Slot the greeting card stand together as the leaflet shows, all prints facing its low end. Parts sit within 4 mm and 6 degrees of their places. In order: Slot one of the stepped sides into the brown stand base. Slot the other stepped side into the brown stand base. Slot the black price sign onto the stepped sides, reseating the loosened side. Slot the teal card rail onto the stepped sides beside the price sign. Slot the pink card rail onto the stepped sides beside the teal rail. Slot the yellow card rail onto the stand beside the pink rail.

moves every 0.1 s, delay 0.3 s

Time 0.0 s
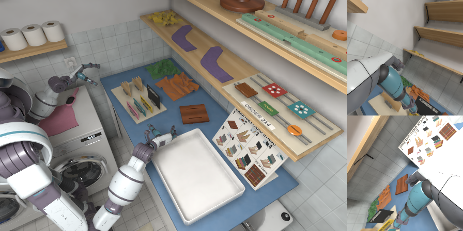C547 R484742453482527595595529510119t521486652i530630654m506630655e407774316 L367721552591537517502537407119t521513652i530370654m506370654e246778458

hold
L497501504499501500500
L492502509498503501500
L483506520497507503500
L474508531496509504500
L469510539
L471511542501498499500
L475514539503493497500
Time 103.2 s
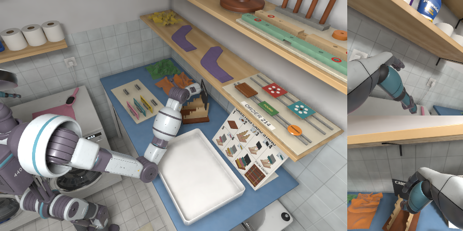C547 R524733522494580559592482534031t520535653i530585655m506588655e462765398 L231731526556537574564537433119t521514652i530370654m506370654e216760360

R450520518485496497500e496497514
R450520519486496497500
R450519519486495497500
R449520519486495497500
R450517519487496497500
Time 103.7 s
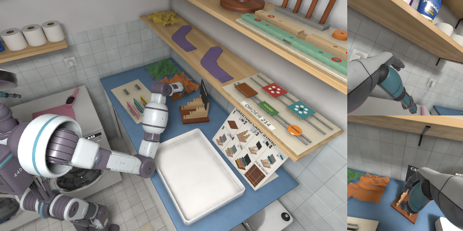C547 R498744530496592538589486544031t520535653i530585655m506588655e458765405 L231730526556537574564537433119t521514652i530370654m506370654e216760360

R449517518488496497500
R449517518489496497500e485498524
R449518517490496497500e484498523
R449517517490497497500e481498524
R448517517491497497500e478499523
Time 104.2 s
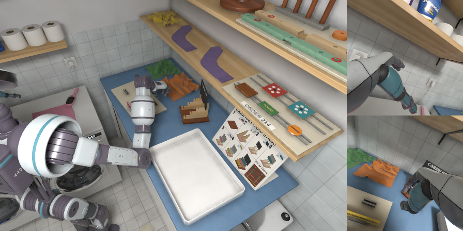C547 R471754538500599516584491553031t520535653i530585655m506588655e450764417 L231731526556538574564537433119t521514652i530370654m506370654e216760360

R448517516493497498500e476501521
R449521513496498499500e474505514
R452523510e473508507
R463528506e478510499
R476531502
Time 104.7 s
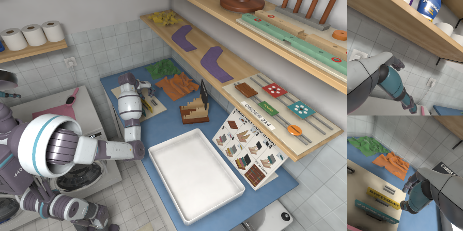C547 R445763545505600503581495558031t520535653i530585655m506588655e439765428 L231731526556538574564537433119t521514652i530370654m506370654e216760360

R490527500
R497518500
R501510500
R500505500
hold
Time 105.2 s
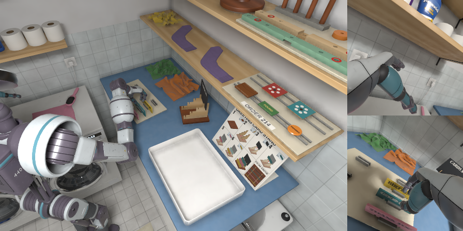C547 R433776547505600503581495558031t520535653i530585655m506588655e431769426 L231731525556537574564537433119t521514652i530370654m506370654e216760360

R500500500
hold
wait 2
R501505501
R502511503
R501520502
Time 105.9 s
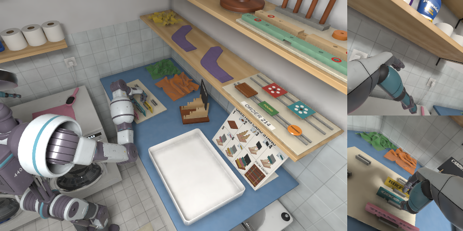C547 R434777547504600503581495558031t520535653i530585655m506588655e431769425 L231731526556538574564537433119t521514652i530370654m506370654e216760360

R501524501
R500521499
R500513500
R500506500
hold
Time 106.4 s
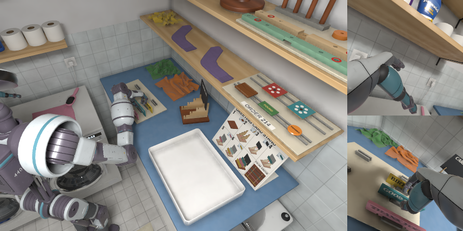C547 R434787548504600502581495558031t520535653i530585655m506588655e430771422 L231731526556538574564537433119t521514652i530370654m506370654e216760360

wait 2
Rt500508500i500494500
Rt500510500i501495500m500494500
Rt501510499i501495500m499495501
Rt502512498i500494500
Rt502511498i500494500
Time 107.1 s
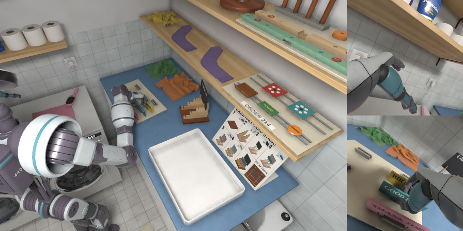C547 R434788548505600503581495558025t520539653i530582655m506588655e430772422 L231731525556537574564537433119t521514652i530370654m506370654e216760360

Rt502510498i500493499m500499500
Rt502513497i500491498
Rt502514496i499491497
Rt502515495i499491497
Rt502516494
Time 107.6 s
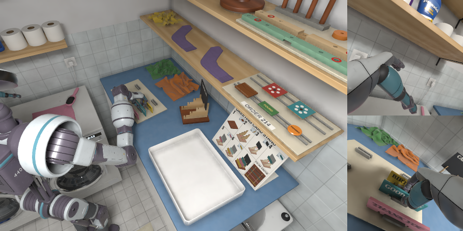C547 R434788547505600503581495558007t521551652i531574655m505583655e430772422 L231731525556537574564537433119t521514652i530370654m506370654e216760360

Rt502514495
Rt502513495
R500499500t502511495
R500492501
R500484501e504495505
R500478500e505494507
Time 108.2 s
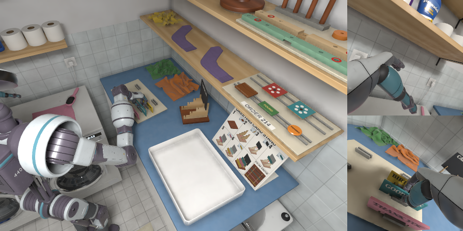C547 R434788547505600503581495558004t521554652i530575655m505582655e430772422 L231731525556537574564537433119t521514652i530370654m506370654e216760360

R500479499e504495507
R500485499e502497505
R500491500t502500500
R500496501
Rt503501500
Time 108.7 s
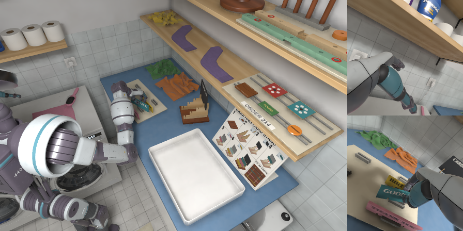C547 R434779547505600503581495558003t520555651i530574655m505583656e431770425 L231731525556538574564537433119t521514652i530370654m506370654e216760360

Rt505506499m500498500
Rt506509497
Rt507520491i500505500m501501499
Rt507520491m501504499
Ri499505500m502506499
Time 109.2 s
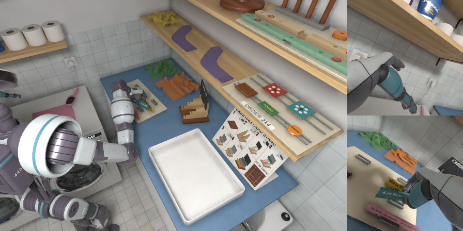C547 R434778548505600503581495558004t521552652i530571654m505582656e431769425 L231731526556538574564537433119t521514652i530370654m506370654e216760360

Ri499502499m502505499
Rt503509496i499497498m501501498
Rt503508496i499494498m500495498
Rt503509495m498492499
hold
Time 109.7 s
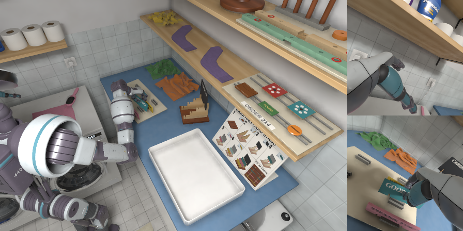C547 R434778548504600503581495558001t525566646i530586655m507589654e431769425 L231731526556537574564537433119t521514652i530370654m506370654e216760360

Rm499498501
Rm500498501
Rm501498501
Rm501497501
Rm501496500
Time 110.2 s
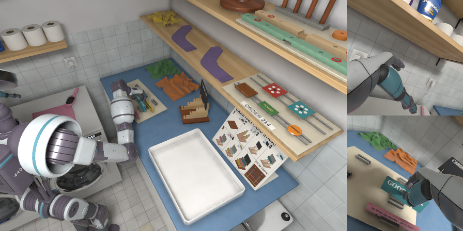C547 R434778548504600503581495558000t527566646i529586655m505585655e431769425 L231731526556537574564537433119t521514652i530370654m506370654e216760360

R501499500m500496499
R501492500501501500500m500497498
R504484499
R516475498501503499500
R530471497502504498500
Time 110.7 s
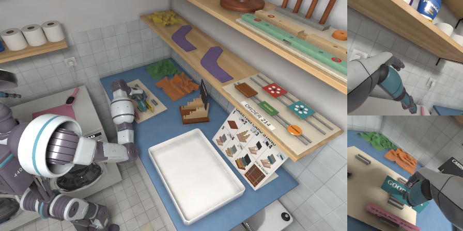C547 R434777548504600503581494558000t527566646i529586655m506583655e431769425 L231731526556538574564537433119t521514652i530370654m506370654e216760360

R543475496503505498500
R550484495503505497500e525492494
R554490495503505497500e527493490
R554492495504506496500e525494489
R553493494504506496500
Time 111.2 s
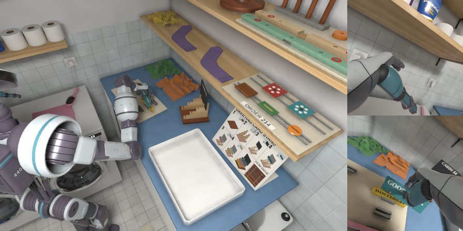C547 R451765546508599507585490552000t527566646i529587655m506583655e439765426 L231731525556537574564537433119t521514652i530370654m506370654e216760360

R553493494504506495500
R553492494504506494500
R553494493504506494500
R554494492504507494500e521492489
R553493492503507494500e521490491
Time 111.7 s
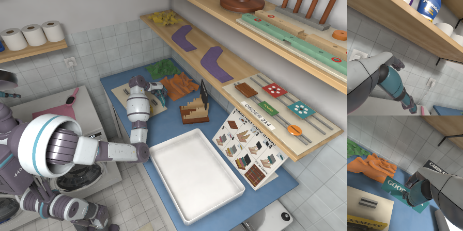C547 R479761544516598512589480542000t527566646i529587655m506583655e451762421 L231731525556537574564537433119t521514652i530370654m506370654e216760360

R553491492503506494500e520490492
R552491492503506493500e518491493
R552491492503506493500e518490494
R552490492502506494500e517489495
R553491491502505495500e517488495
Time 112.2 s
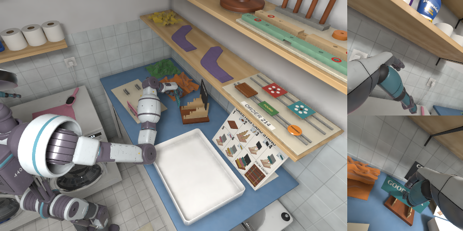C547 R508757541528595515590469530000t527566646i529587655m506583655e461758417 L231731525556538574564537433119t521514652i530370654m506370654e216760360

R551494490502504495500e517489494
R543502491
R532511493
R517515496
R505514498
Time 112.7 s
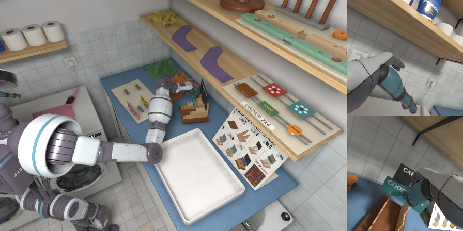C547 R534754536536592515590461521000t527566646i529587655m506583655e469752414 L231731525556538574564537433119t521514652i530370654m506370654e216760360

R499509500
R499505500
hold
hold
hold
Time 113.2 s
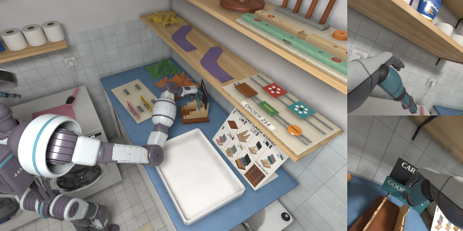C547 R539760535537592515589461521000t527566646i529587655m506583655e470753412 L231731526556538574564537433119t521514652i530370654m506370654e216760360

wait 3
R500501501501499500500
R500502501501496500500
R500503501501495499500
R500502500501496499500
hold
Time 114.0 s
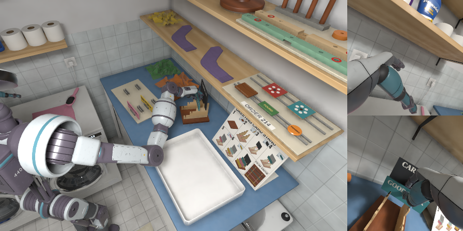C547 R538761536536592517589461523000t527566646i529587655m506583655e470753411 L231731526556538574564537433119t521514652i530370654m506370654e216760360

R499501500
R499503500
R500505500
R501505500
R500505500
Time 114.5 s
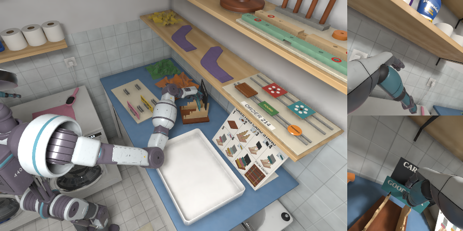C547 R538762536536591519588460526000t527566646i529587655m506583655e470754409 L231731526556538574564537433119t521514652i530370654m506370654e216760360

R500505500
R500506500
R500506500
R499506500
R500506500
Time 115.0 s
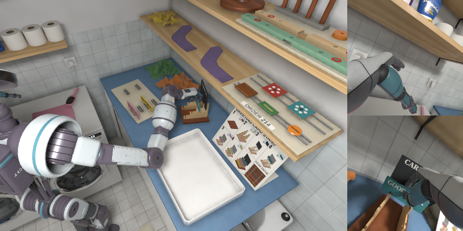C547 R539764536536591519588460526000t527566646i529587655m506583655e470755409 L231731526556538574564537433119t521514652i530370654m506370654e216760360

R500506500
R500506500
R500505500
R500506500
R500506500e501500498
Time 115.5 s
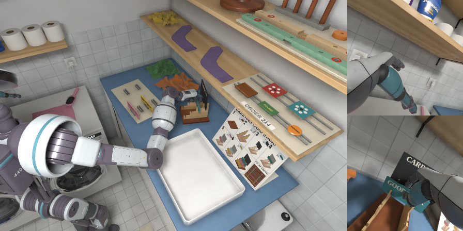C547 R538768536536591519588460526000t527567646i529587655m506583655e469756408 L231731526556538574564537433119t521514652i530370654m506370654e216760360

R500504500e502499498
R500502500
hold
hold
Rt496479508i500507500m500506499
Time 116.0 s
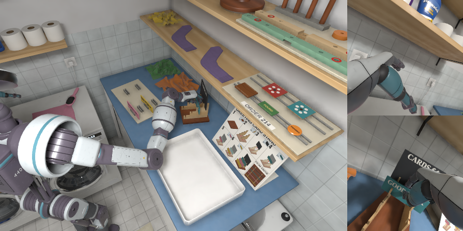C547 R538770536537591519588459526000t527567645i529587655m506583655e469756408 L231731525556537574564537433119t521514652i530370654m506370654e216760360

R500501500
Rt496478508i500507500m501505499
Rt497485504m500507501
Rt499495501i501500500m500505501
Rt499500499m499503500
Rt500503499
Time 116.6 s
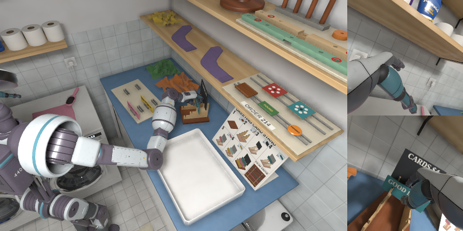C547 R538770536536591519588460526026t523545654i529594655m507589654e469756407 L231731526556538574564537433119t521514652i530370654m506370654e216760360

Rt500502499
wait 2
R500492500
R498482499
R490470499
R478467499499499501500
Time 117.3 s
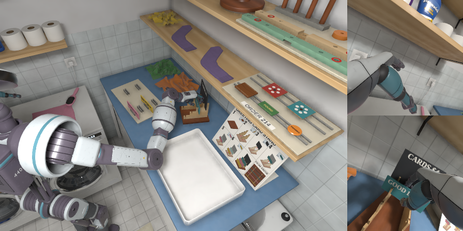C547 R538769536536591519588460526029t522544653i530594655m506593654e469756408 L231731526556538574564537433119t521514652i530370654m506370654e216760360

R462476501498497501500e497502503
R449490502497497501500e491507501
R442502503497497501500e486512501
R442503503497496501500
R442507503497496502500
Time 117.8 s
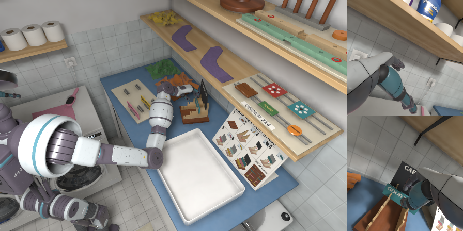C547 R524757536535592518587461529029t522544653i530594655m506593654e468756408 L231731525556538574564537433119t521514652i530370654m506370654e216760360

R442507502497496502500
R441508502497495501500e482511504
R442508502497495501500e483510503
R442507503498495501500e481510505
R442507503498495501500e479511505
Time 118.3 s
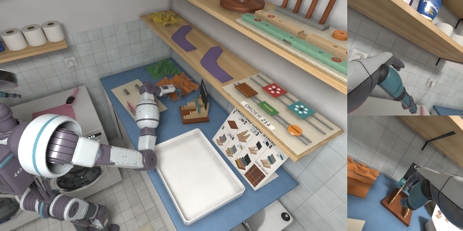C547 R494759536533593517585463537029t522544653i530594655m506593654e459763409 L231731526556537574564537433119t521514652i530370654m506370654e216760360

R442508502498495500500e479511505
R442507501499495500500e479510505
R442507501499495501500e478510505
R443506501500496501500e476509506
R443506501500496500500e476509506
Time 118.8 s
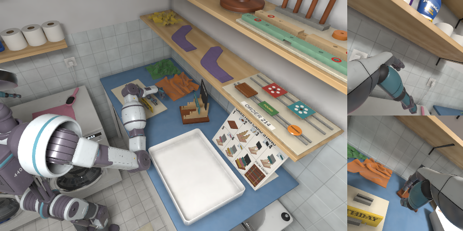C547 R464763537531593518581464546029t522544653i530594655m506593654e449768411 L231731526556538574564537433119t521514652i530370654m506370654e216760360

R443507501500495500500e475509506
R443509500499495500500e474509506
R445510500500496500500e474508505
R453515500e476508502
R464521500e480508499
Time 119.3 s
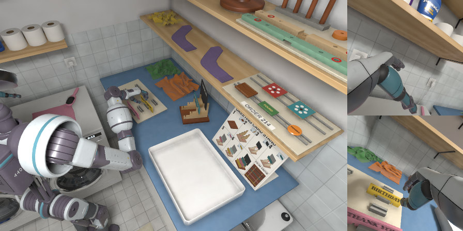C547 R434766537530593520577464552029t522544653i530594655m506593654e436773413 L231731526556538574564537433119t521514652i530370654m506370654e216760360

R479522500
R492518500
R500511500
R501506499
R501501500500499500500
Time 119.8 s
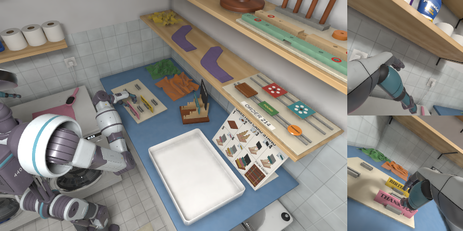C547 R418775537530593521576464553029t522544653i530594655m506593654e427777413 L231731526556537574564537433119t521514652i530370654m506370654e216760360

hold
hold
hold
R502505501
R505512501500499501500
R504522500
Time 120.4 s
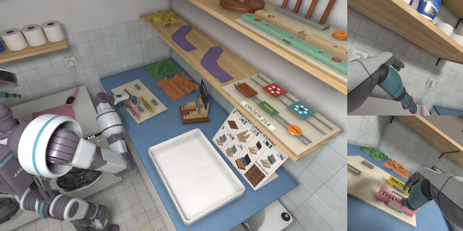C547 R419777537529593521576464554029t522544653i530594655m506593654e427777412 L231731526556537574564537433119t521514652i530370654m506370654e216760360

R502528500
R499525500e500503493
R499515500e502501496
R500507500
hold
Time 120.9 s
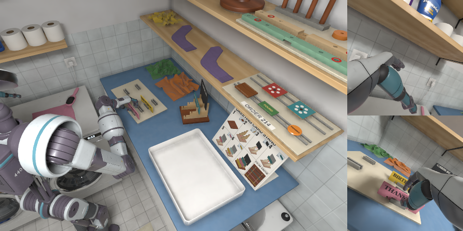C547 R420787537528594521576465555029t522544653i530594655m506593654e428779408 L231731525556538574564537433119t521514652i530370654m506370654e216760360

hold
hold
Rt503519493i500493500m500493500
hold
Rt503519493i500493500m500493500
Rt502510496i500492499
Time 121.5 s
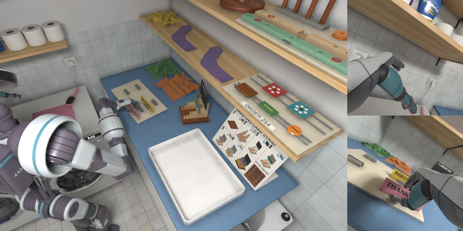C547 R420789537528593521576465555028t522545653i530593655m506593654e428779408 L231731525556537574564537433119t521514652i530370654m506370654e216760360

Rt501507497
Rt502510496i500492499
Rt502514494m500497501
Rt502514493i499492499
Rt502516491i499490498m500495500
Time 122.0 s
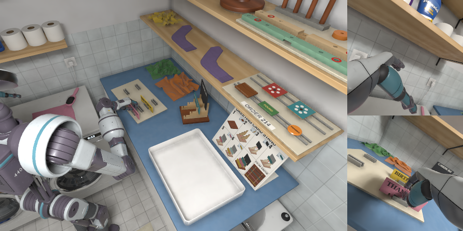C547 R420789537528594521576465555001t526565646i530585655m506586654e428779408 L231731525556537574564537433119t521514652i530370654m506370654e216760360

Rt502517490i499489497m500494498
Rt502517489
hold
R500498500
R500491500
R500484500
R500479500t499501499m501498498
R500479500t499500500m501499498
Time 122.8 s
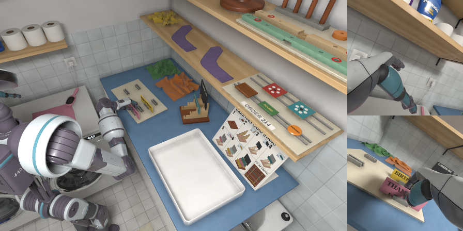C547 R420789537528593521576465555000t525568645i529586655m505586656e428779408 L231731526556537574564537433119t521514652i530370654m506370654e216760360

R500483500t498500501m501499498
R500491500t499503500m500498498
R500498500t500507498m500496499
Rt501511496m499495500
hold
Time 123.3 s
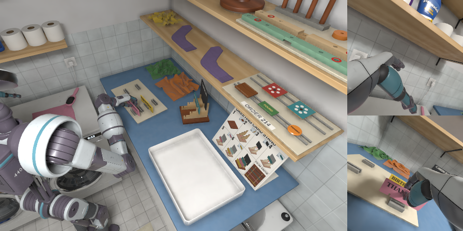C547 R420779537528593521576465555001t524564647i529583655m506587654e428778411 L231731526556537574564537433119t521514652i530370654m506370654e216760360

hold
R501492500500501500500m500499500
R505484500500502500500e504495508
R519477502500503500500m501499499
R536477502500505500500m501498498
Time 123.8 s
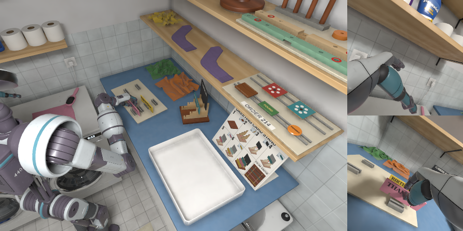C547 R420779537528594521576465555000t524564648i529584655m505586655e428777411 L231731526556538574564537433119t521514652i530370654m506370654e216760360

R548481502500507500500m501496498
R553487501500508500500m501495498e520491503
R554490500500508500500e522490502
R555491500501509500500e520491501
R555493499500509500500e518491502
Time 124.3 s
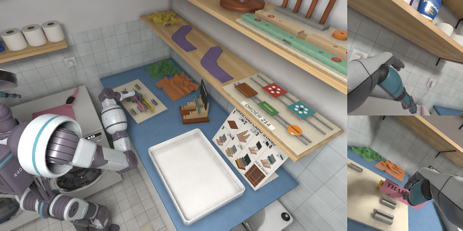C547 R435769538530594519580465548000t524565648i529584655m506587654e435773415 L231731525556537574564537433119t521514652i530370654m506370654e216760360

R554494498500509500500e517491503
R555492498500510500500e517490504
R555493498500510501500e516489505
R555493498500510501500e516488506
R555493497500509501500e516487507
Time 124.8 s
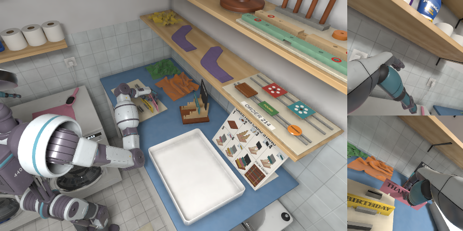C547 R464765538531594514587466535000t524565648i529584655m507586654e444768416 L231731526556537574564537433119t521514652i530370654m506370654e216760360

R555492497499509501500e516486508
R555491497499509502500e516485509
R554491498499508502500e516484510
R555493498499508502500e517483509
R556493498500508501500e517482510
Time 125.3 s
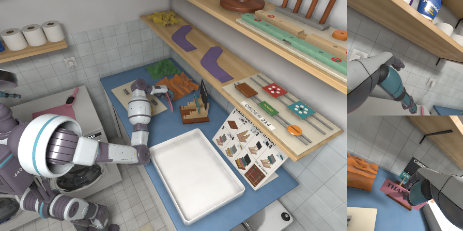C547 R493761537530595507593469519000t524565648i529584655m507586654e453761421 L231731525556537574564537433119t521514652i530370654m506370654e216760360

R554495499500507501500e516482509
R544504499
R533512500
R517517500
R506514500
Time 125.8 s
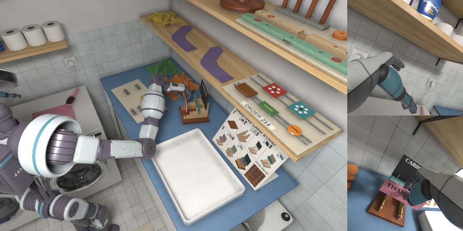C547 R521758536527596502596473507000t524565648i529584655m507586654e461752426 L231731525556538574564537433119t521514652i530370654m506370654e216760360

R499509501
hold
R499501500
hold
hold
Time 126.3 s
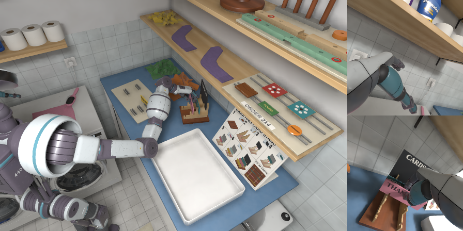C547 R527765536527596502596472507000t524565648i529584655m507586654e461753424 L231731525556538574564537433119t521514652i530370654m506370654e216760360

R500500500
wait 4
R500501500500499500500
R499503500499497500500
R499505500499497500500
R499505500
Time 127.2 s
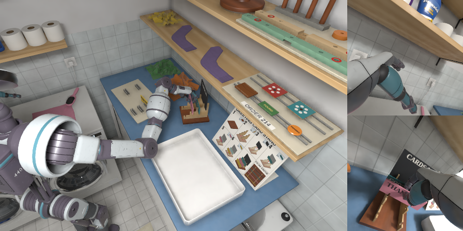C547 R527765536528596502596472507000t524565648i529584655m507586654e461753424 L231731526556537574564537433119t521514652i530370654m506370654e216760360

R499505500
R500504501
R500503501
R500503500
R500504499
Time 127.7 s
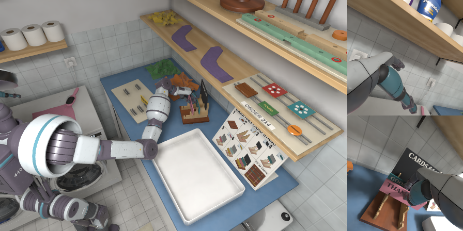C547 R527768536528596502596472510000t524565648i529584655m507586654e461754423 L231731525556538574564537433119t521514652i530370654m506370654e216760360

R500505499
R500506500
R500507500
R500506500
R500505500
